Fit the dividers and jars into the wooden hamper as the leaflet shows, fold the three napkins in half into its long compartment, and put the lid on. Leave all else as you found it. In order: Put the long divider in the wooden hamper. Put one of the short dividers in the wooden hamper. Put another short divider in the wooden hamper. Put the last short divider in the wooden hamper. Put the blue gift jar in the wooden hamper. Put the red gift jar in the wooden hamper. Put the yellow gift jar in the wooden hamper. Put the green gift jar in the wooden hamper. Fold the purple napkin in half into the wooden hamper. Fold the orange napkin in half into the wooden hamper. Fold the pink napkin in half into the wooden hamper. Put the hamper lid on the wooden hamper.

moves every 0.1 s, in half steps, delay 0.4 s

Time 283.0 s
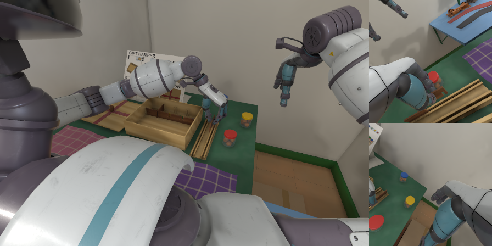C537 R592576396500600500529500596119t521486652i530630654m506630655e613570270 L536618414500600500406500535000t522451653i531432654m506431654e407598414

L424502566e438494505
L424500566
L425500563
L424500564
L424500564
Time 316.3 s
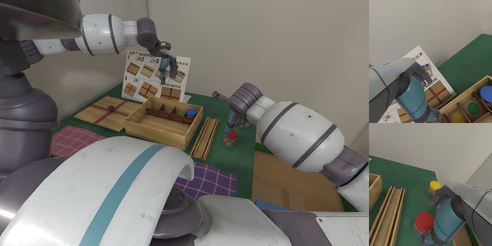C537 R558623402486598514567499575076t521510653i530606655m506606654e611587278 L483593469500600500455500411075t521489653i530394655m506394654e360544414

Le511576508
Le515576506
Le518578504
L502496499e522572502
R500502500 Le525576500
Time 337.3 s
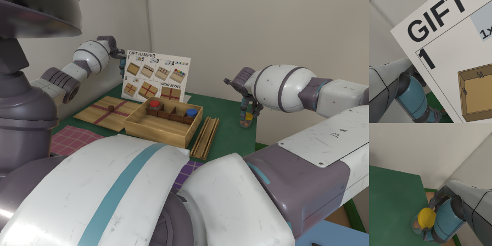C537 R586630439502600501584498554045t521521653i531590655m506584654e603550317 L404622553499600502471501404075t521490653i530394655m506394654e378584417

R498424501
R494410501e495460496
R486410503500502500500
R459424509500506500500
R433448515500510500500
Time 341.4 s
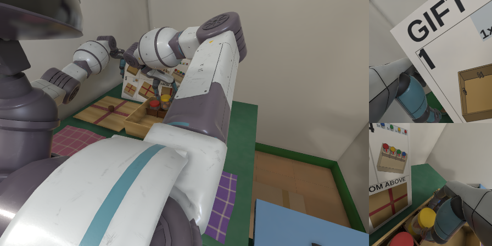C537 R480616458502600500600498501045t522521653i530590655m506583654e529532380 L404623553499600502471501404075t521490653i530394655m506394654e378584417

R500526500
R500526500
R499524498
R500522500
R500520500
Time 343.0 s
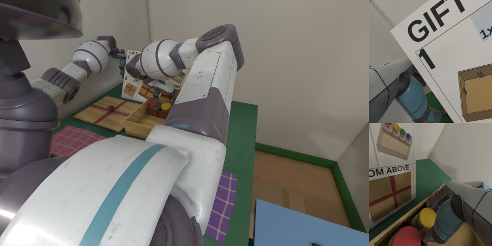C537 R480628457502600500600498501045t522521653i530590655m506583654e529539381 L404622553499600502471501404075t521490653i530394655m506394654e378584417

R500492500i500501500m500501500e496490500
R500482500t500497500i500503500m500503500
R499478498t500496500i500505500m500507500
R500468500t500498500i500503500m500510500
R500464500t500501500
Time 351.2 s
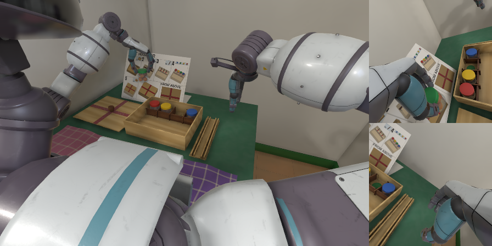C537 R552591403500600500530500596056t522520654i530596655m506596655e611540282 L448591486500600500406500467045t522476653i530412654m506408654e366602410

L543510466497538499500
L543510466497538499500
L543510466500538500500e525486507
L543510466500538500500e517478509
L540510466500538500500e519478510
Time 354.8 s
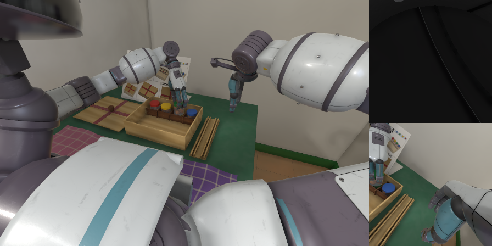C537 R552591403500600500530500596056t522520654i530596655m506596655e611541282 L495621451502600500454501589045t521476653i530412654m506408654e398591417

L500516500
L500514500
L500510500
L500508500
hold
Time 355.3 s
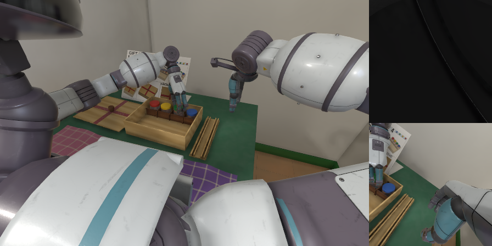C537 R552591403500600500530500596056t522520654i530596655m506596655e611541282 L495626451502600500454501589045t522476653i530412654m506408654e398594416

hold
hold
Lt500492499i500505499m500503499
L500502500t500499500i500501500m500501500e497494502
Lt500501500i500499500m500499500
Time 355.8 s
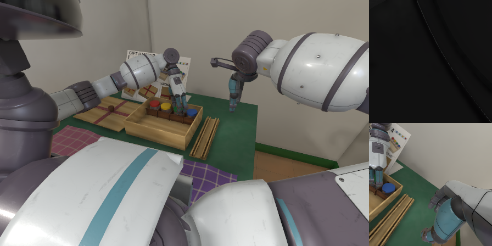C537 R552591403500600500530500596056t522520654i530596655m506596655e611541282 L495628451502600500454501589045t522476653i530412654m506409654e398595415

hold
L500498500t500501500i500499500m500499500
L500492500i500499500m500499500
L500484500t500504500i500496500m500495500
L500476500m500496500
L500468500t500502500i500495500m500498500
L500462500t499500500m500501500
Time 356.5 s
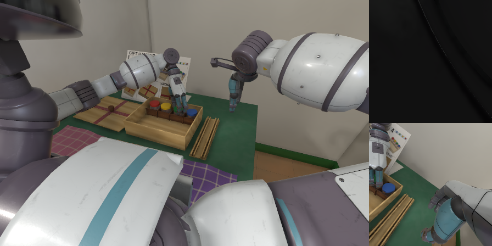C537 R552591403500600500530500596056t522520654i530596655m506596655e611541282 L495628451502600500454501589049t522478653i530411655m506407654e397594416

L500472500t499499500
hold
hold
hold
L500492500500496500500t500497500i500502500m500503500
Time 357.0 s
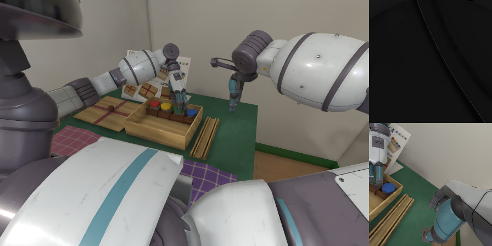C537 R552591403500600500530500596056t522520654i530596655m506596655e611541282 L495622451502600500454501589057t522481653i530405655m506403654e398592416

L500480500500492500500t500495500i500503500m500501500
L497464499500482500500t500498500i500501500
L495456498500476500500t500497500i500502500m500501500
L488462495500468500500t499500500i500501500e455492502
L480472493500464500500t499500500i500501500
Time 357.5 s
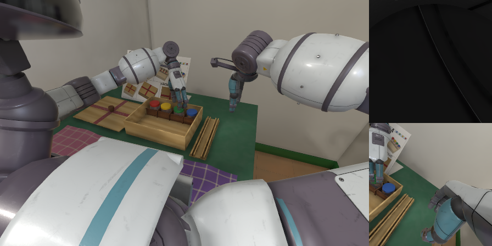C537 R552591403500600500530500596056t522520654i530596655m506596655e611541282 L495620451502600500453501588055t521480653i530405655m506405654e398591417

L474484491497462499500t500501500i500499500
L474490490497462499500
L474496490499462498500
L474496490500464500500
L472496491500464500500
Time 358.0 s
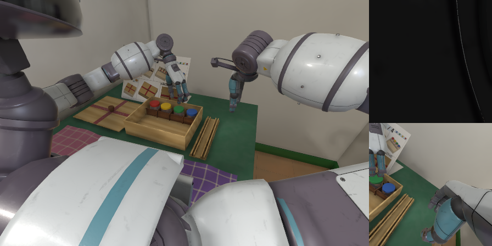C537 R552591403500600500529500596056t522520654i530596655m506596655e611540282 L493611450501600501435500576049t521477653i530407655m506407654e389589417

L473496488499462498500e434506489
L471498489499462498500e433504487
L471498489499462498500e438502487
L472498491500462500500
L472498491498462501500
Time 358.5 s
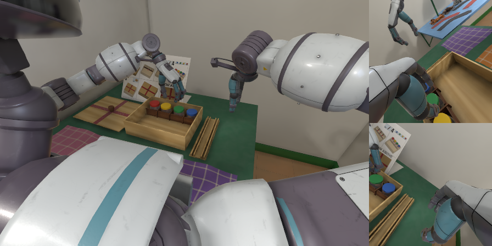C537 R552591403500600500529500596056t522520654i530596655m506596655e611540282 L487610447501600501414501551051t521477653i530407655m506407654e374593415

L474498490497464499500
L474496490499464498500
L471498489500462500500
L471496489500462500500
L473498488500464500500
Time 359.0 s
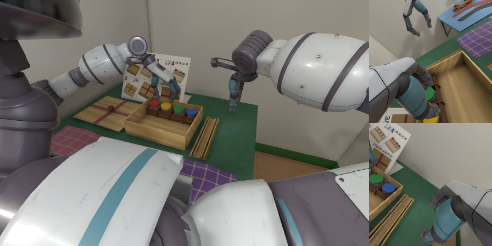C537 R552591403500600500529500596056t522520654i530596655m506596655e611541282 L480609445501600501402501519051t521477653i530407655m506407654e358593411

L474498490500464500500
L472498491500462500500
L472496491500462500500e463486487
L472496491500462500500
L498500501500500500500
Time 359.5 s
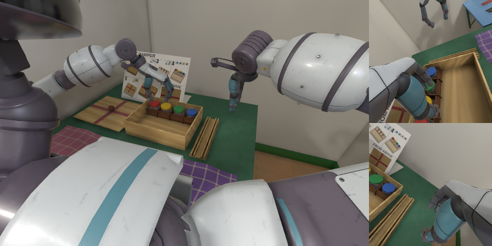C537 R552591403500600500529500596056t522520654i530596655m506596655e611540282 L473608442501600501401501487051t521477653i530407655m506407654e346593407

L500502500
hold
hold
hold
hold
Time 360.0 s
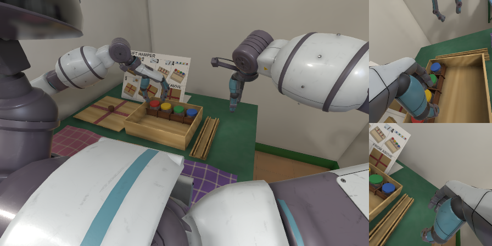C537 R552591403500600500530500596056t522520654i530596655m506596655e611540282 L469608440501600501405501470051t521477653i530407655m506407654e341592404

B495498500
B485496500
B472492500
B460489500
B450486500
B442484500
B437482501
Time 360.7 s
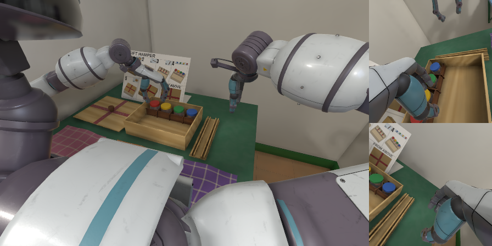C537 R552592402500600500529500596056t522520654i530596655m506596655e611540280 L469609439501600500405501470051t521477653i530407655m506407654e341593402

B434481501
B433481501
B433481500
B437482500
B444484500
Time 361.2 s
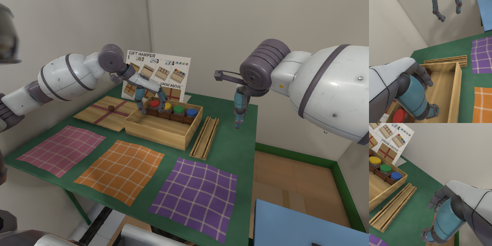C537 R551591375500600500529500596056t522520654i530596655m506596655e610540254 L468608412501600500405501470051t521477653i530407655m506407654e341593376

B453487501
B462490501
B473493500
B486496500
hold
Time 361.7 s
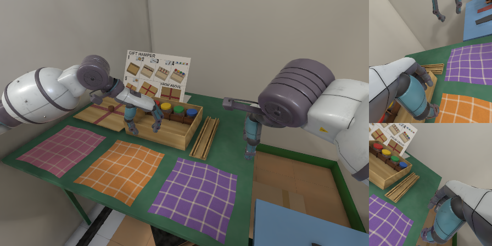C537 R551591341500600501529499596056t522520654i530596655m506596655e609541221 L467607378501600501405501470051t521477653i530407655m506407654e340593343

hold
hold
hold
hold
hold
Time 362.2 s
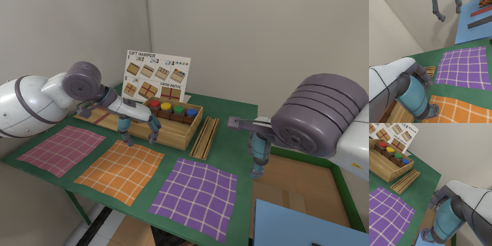C537 R550591329501600501529499596056t522520654i530596655m506596655e609541209 L467607366501600501405501469051t521477653i530407655m506407654e339593330

hold
hold
R498506501t499502500i499497500m500498500 L503504498500496500500t500497500i500502500m500502500
R496512500t499506500i499494500m500495500 L508504493500492500500t500495500i500505500m500504500
R491526500500502500500i500494500m500495500 L518510487500484500500t500495500i500505500m500504500
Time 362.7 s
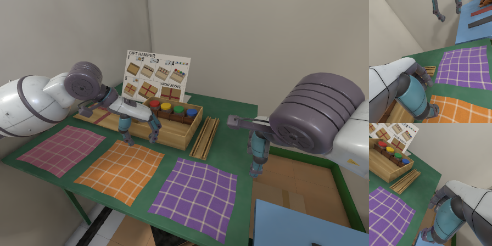C537 R550591330500600500529500596056t522520654i530596655m506596655e609540209 L467608367501600501405501469051t521477653i530407655m506407654e339593330

R488538502t500505500i500493500m500495500 L525516484500476500500t500495500i500505500m500504500
R483550503500504500500t500504500m500495500 L534522479500470500500t500498500i500501500m500501500
R481556504500504500500t500504500m500495500 L537524477500466500500t501490498i500507499m500503500
R481558504500504500500t500503499i500497499m500499499e498506522 L540526473501464502500t500498500i500502500
R481560504500504500500t501510498i500493498m500497499 L540526473501464502500t500494499i500504500
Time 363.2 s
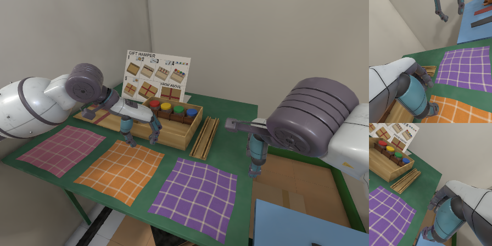C537 R549593330501600500530500596046t521524654i530591655m506592655e609541210 L468609366501600501407501464043t521473653i530411655m506410654e340593331

R480558502500504500500t500501500i500500499m500499500 L538524474500464500500t499503500i500498500
R480560502500504500500i500502501 L538524474500464500500
R481558504501504502500i500504501m500501501 L539524476500464500500i500498500
R481560504501504502500 L541524475501464502500e562514513
R483560503 L540526473501464502500e564514512
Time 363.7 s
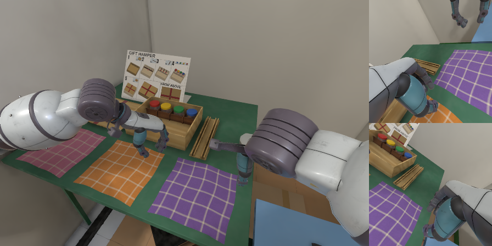C537 R545606331500600500532500595035t521530653i530585654m506586654e609543215 L477614361501600500419501441032t522467653i530416654m506414654e348597333

R486560503500502500500 L540526473501464502500
R491560500e497516520 L538540474501466502500
R496558500e496514518 L536554478501468502500
R497552499 L523564484501480502500
R500542500 L509562492501492502500
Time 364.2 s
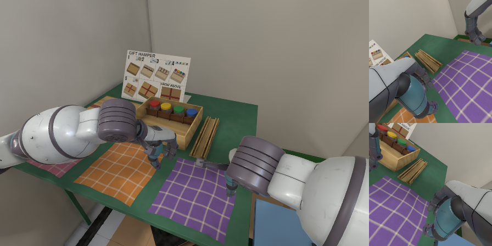C537 R540620332500600500536500593035t521530653i530586655m506586655e608548222 L486620354501600500442500419035t521469653i530414654m506414654e362602336

R500528500 L500546500
R500516500 L499530498500500500500
L500514500
hold
hold
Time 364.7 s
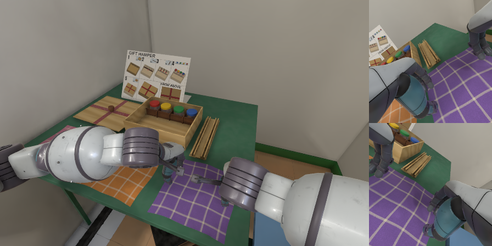C537 R539636332500600499536501593035t521530653i530586655m506586655e607552226 L495634349500600500463500407035t521469653i530414654m506414654e373610335

hold
R499506498 L500504500
R500510500 L500508500
R500514500 L500514500
R500514500 L500514500e497500499
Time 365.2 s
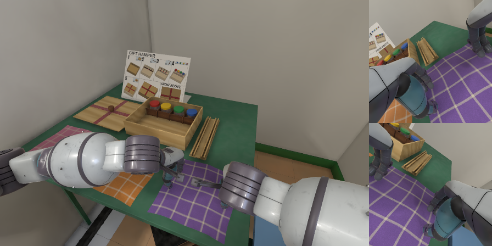C537 R539638332500600500536500593035t521530653i530586655m506586655e607553226 L494638349500600500463500407035t521469653i530414654m506414654e373612334

R500512500 L500514500
R500510500 L500510500
R500506500 L500508500
R500506500 L500504500
L500502500
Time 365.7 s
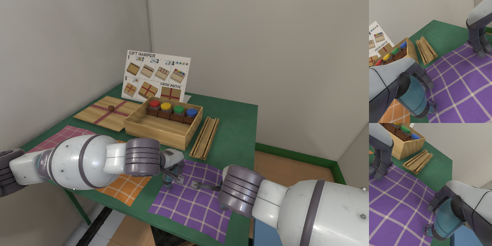C537 R539640332500600499536501593035t521530653i530586655m506586655e607554226 L495640349500600500463500407035t521469653i530414654m506414654e372613333

R499504498500502500500
hold
hold
L500502500
R500506500t500503500i500499500m500498500 L500504500i500501500m500501500
Rt501505499i500498499 Lt500499500m499500500
